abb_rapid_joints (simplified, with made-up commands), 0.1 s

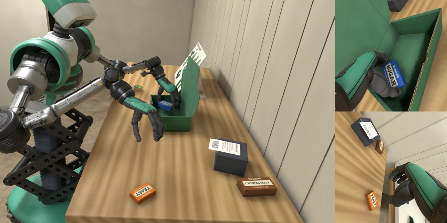R joints 6 69 18 134 31 -88 30, 481 -423 158, 13 -44 -89, 97 -14 21, 45, tips 15 17 124, 21 77 125, 4 77 125, -12 78 122, -28 79 110. L joints 57 32 -43 108 43 -80 16, 560 70 54, 3 3 -100, -83 56 0, 75, tips 14 -3 124, 21 -93 125, 4 -93 125, -12 -93 121, -28 -103 103. Torso joints 167. Base. Camera 489 -1100 589, 6 90 -44, 100 -2 9
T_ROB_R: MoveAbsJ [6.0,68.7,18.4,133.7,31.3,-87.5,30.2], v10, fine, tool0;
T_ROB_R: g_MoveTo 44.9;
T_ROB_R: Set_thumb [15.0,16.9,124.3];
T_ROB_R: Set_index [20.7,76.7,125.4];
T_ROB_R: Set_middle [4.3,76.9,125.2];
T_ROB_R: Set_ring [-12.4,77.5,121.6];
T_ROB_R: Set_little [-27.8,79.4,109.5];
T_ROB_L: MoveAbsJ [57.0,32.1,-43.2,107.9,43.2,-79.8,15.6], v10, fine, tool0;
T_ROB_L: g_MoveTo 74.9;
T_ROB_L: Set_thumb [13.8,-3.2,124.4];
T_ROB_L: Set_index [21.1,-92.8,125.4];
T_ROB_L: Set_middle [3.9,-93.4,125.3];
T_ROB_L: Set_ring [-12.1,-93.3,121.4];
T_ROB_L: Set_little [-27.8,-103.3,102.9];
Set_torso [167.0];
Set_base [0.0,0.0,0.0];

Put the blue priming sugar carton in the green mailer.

T_ROB_R: Set_thumb [15.3,16.9,124.6];
T_ROB_R: Set_index [20.7,76.9,125.4];
T_ROB_R: Set_middle [4.5,76.6,125.6];
T_ROB_R: Set_ring [-12.4,77.6,121.6];
T_ROB_R: Set_little [-26.9,79.5,109.5];
T_ROB_L: MoveAbsJ [54.1,32.5,-44.3,107.1,41.0,-76.2,15.3], v200, fine, tool0;
T_ROB_L: g_MoveTo 59.9;
T_ROB_L: Set_thumb [14.8,-24.2,123.4];
T_ROB_L: Set_index [20.9,-80.9,126.1];
T_ROB_L: Set_middle [4.0,-87.8,125.2];
T_ROB_L: Set_ring [-12.6,-89.2,121.7];
T_ROB_L: Set_little [-27.9,-103.4,102.8];
Set_base [0.0,-0.1,0.0];
